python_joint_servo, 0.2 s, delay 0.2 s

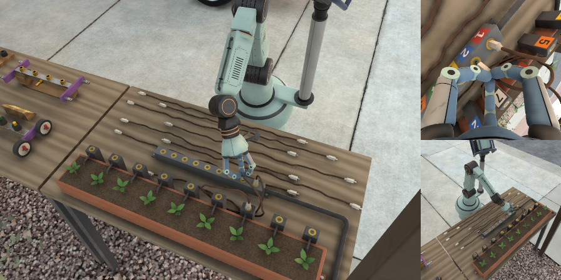R joints -4 1 115 46 34 -53, 475 141 934, 37 45 -81, 82 24 51, 2, tips 0 -8 130, 9 3 134, -9 3 133. Torso joints 123. Base. Camera 1095 350 1908, -57 -30 -77, -43 90 -3
arm.servo_j([-0.077, 0.022, 2.012, 0.807, 0.595, -0.923])
arm.gripper.move(0.002)
arm.move_thumb(0.000, -0.008, 0.130)
arm.move_index(0.009, 0.003, 0.134)
arm.move_middle(-0.009, 0.003, 0.133)
torso.move(0.123)
base.move(0.000, 0.000, 0.000)

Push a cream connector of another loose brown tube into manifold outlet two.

arm.servo_j([-0.102, 0.042, 2.002, 0.723, 0.557, -0.856])
arm.gripper.move(0.000)
arm.move_thumb(0.000, -0.006, 0.129)
arm.move_index(-0.002, -0.001, 0.126)
arm.move_middle(0.001, -0.001, 0.126)
